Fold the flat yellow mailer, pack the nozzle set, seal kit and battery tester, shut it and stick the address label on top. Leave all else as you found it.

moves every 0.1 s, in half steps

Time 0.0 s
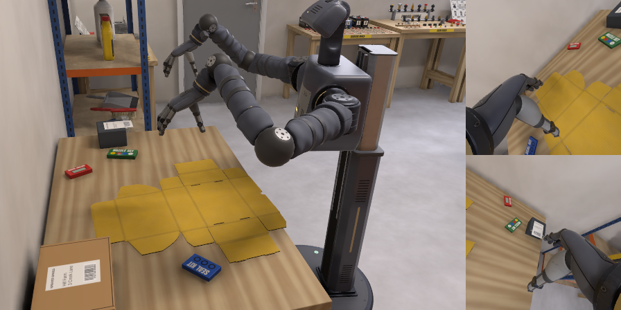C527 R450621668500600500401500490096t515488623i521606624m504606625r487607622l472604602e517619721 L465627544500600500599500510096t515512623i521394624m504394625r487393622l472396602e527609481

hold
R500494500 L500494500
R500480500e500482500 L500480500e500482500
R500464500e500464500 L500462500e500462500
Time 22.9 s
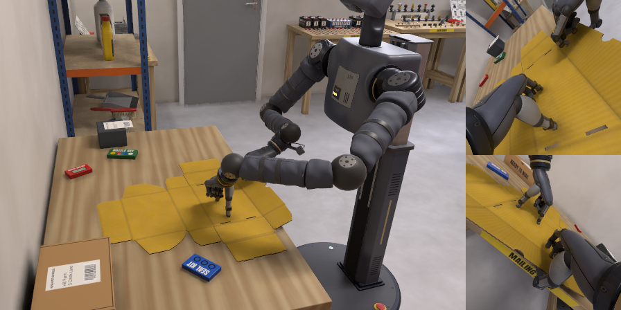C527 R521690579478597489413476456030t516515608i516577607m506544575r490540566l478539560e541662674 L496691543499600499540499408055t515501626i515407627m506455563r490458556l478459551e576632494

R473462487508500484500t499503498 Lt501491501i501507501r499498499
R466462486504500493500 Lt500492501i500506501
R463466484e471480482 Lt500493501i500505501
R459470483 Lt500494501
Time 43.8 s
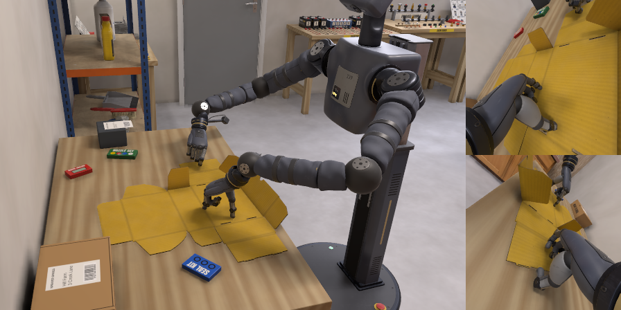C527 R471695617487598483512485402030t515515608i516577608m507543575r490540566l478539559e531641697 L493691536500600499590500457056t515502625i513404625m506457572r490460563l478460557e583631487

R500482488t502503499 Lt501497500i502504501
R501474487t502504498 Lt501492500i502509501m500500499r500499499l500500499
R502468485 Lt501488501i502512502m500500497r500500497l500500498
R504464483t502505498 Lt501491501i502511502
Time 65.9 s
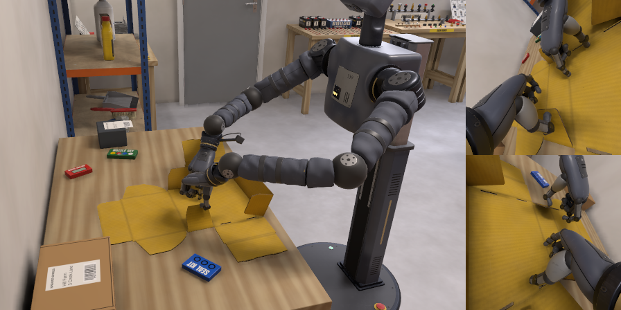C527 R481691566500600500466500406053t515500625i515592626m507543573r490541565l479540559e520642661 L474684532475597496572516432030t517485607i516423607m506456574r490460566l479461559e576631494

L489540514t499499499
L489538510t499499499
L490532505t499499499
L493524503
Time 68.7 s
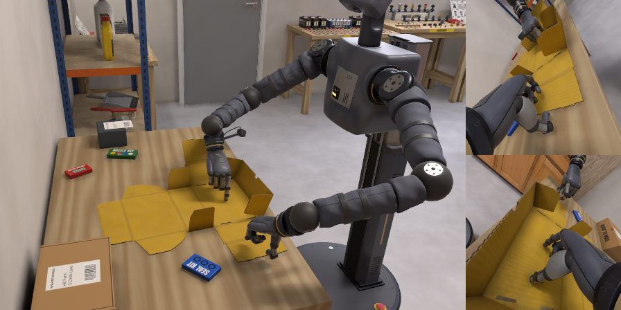C527 R496691564500600500529500404048t515503626i515589627m507543573r490541565l479539559e518641658 L523690488480598504559516421028t516483607i516423607m506456574r490460566l479461559e620624473

R500528500500500500500t500511500i500488500m500500498r500500498l500500498
R501536503t500515500i501484500m500500497
R498538506t500497499i500507499m500500501r500500501l500500501
Ri501509499r500500502l500500502 L496504500
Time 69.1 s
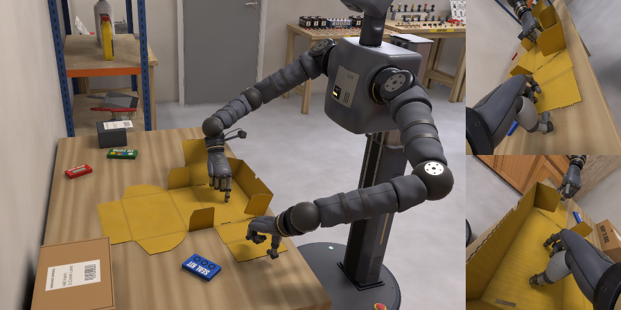C527 R496691563499600498529499404052t515499625i515589626m506543572r490540564l479539557e519641657 L524690488479598504559516421028t516483607i516423607m506456574r490460566l479461559e620624473

Rt500498499i501510498
Ri501511498
Rt500499499i500502499
R498534511501500498500
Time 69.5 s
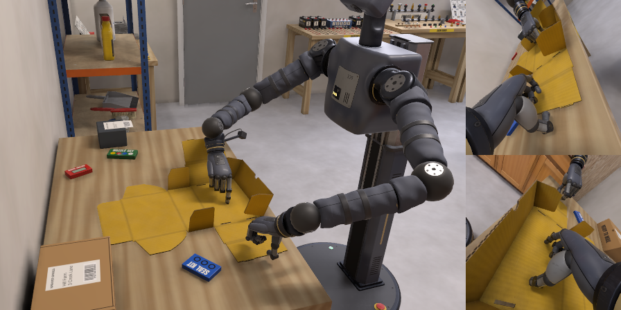C527 R496692562499600500529500404058t515497624i515598625m506543574r490541566l478539559e519641656 L524691488479598504559516421028t516483607i516423607m506456574r490460566l479461559e620624473

L494500501
Rt500499501i500498501 L494498501
hold
Ri500497501
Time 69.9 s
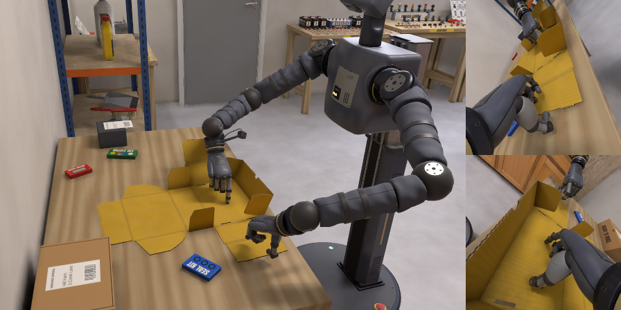C527 R496692562499600500530500404058t515498624i515598625m506543574r490541566l478539559e519641656 L524690488479598504559516421028t516483607i516423607m506456574r490460566l479461559e620624473

Ri500497501
hold
Ri500497501 L497512501
Ri500496501 L495530504
L494536506
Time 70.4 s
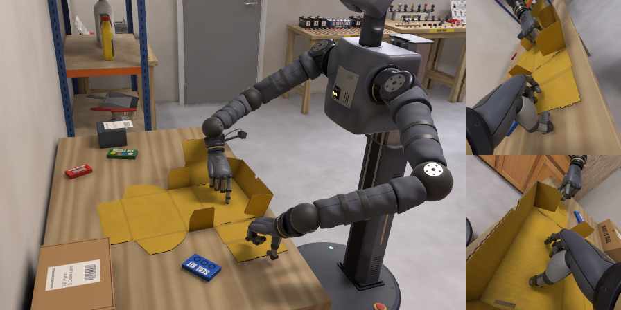C527 R496692562499600500530500404058t515498624i515598625m506543574r490541566l478539559e519641656 L524691488479598504559516421028t516483607i516423607m506456574r490460566l479461559e619625473

L493526507
Ri501496500 L493512507
Ri501495500 L492506509
L491504511t501500500
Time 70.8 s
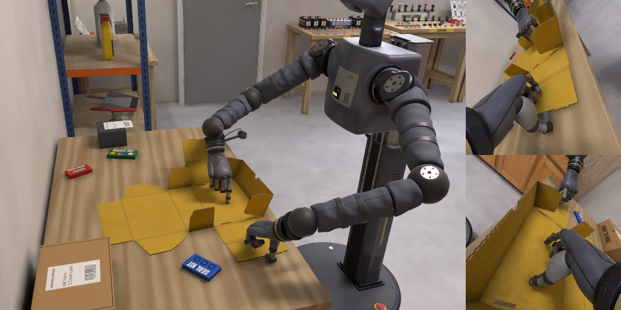C527 R496692562499600500530500404058t515497624i515598625m506543574r490541566l478539559e519641656 L523695490479598504559516421028t515483606i516423607m506456574r490460566l479461559e618627474

L491504511
Ri501494501 L492502512
L492498512
Rt500501500 L494492510
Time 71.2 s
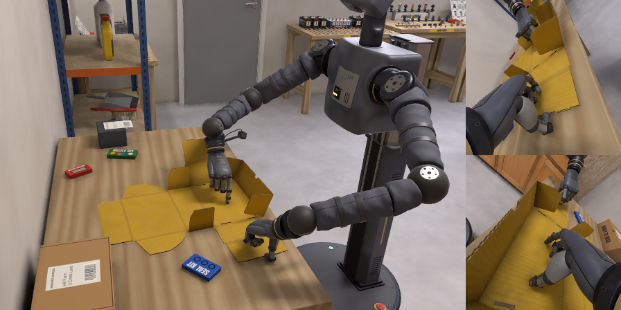C527 R496692562499600500530500404059t515496624i515597625m506543574r490541566l478539559e519641656 L523695491479598503559515421030t515485607i516423607m506456574r490460566l479461559e618627474

L494486510t502498499
Rt500502500 L494478510t502497498
Ri501494502 L492472512
Rt500503501 L490466512t502496498
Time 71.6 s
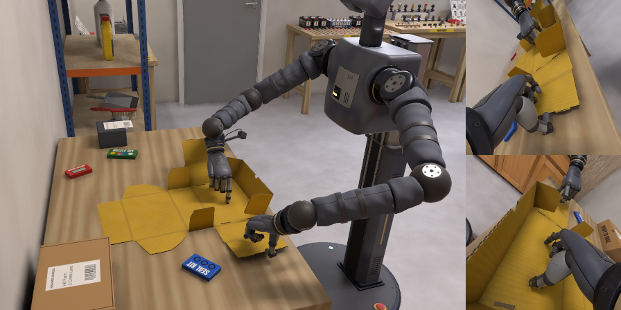C527 R496692562499600499530500404059t515496624i515597625m506543574r490541566l478539559e519641656 L523691491480598503559515421030t515485607i516423607m506456574r490460566l479461559e619625473

L490462515
Rt499504501i500494501 L488460519t502496498
L487458520
Rt500504501 L489466517e499482494
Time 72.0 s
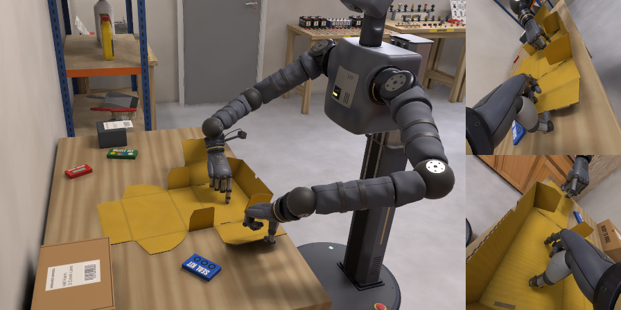C527 R496692562499600499529499404059t515496624i515596625m506543574r490541566l478539559e519641656 L522682494479598504559515421027t517482606i516423607m506456574r490460566l479461559e619622472

Rt500505501
L494498506
Ri501493501 Lt500500499
hold
Rt500505500 L492494509
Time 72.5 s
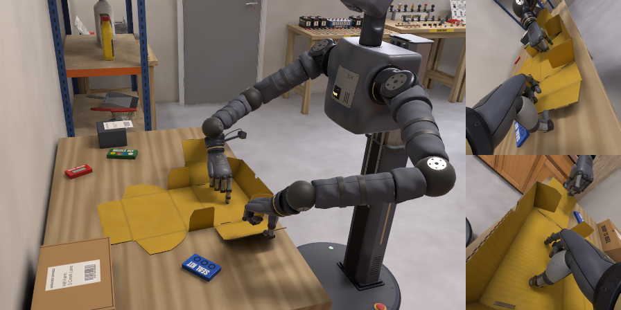C527 R496692562499600500529500404059t515496624i515597625m506543574r490541566l478539559e519641656 L521680495479598504559516421026t517481606i516423607m506456574r490460566l479461559e619620472

L488478519t500501500
Rt501506500 L485462528
Ri501492501 L482452536t500501500
L481448540t499500500
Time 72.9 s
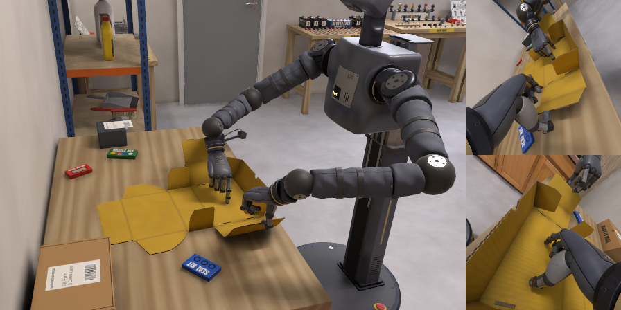C527 R496692562499600499529500404059t515496624i515597625m506543574r490541566l478539559e519641656 L520674498479598504559515421028t517482606i516423607m506456574r490460566l479461559e618619471

L478448545
Rt500506502 L474450552
Ri500490502 L471454557t500501500
Rt500507502 L470460562
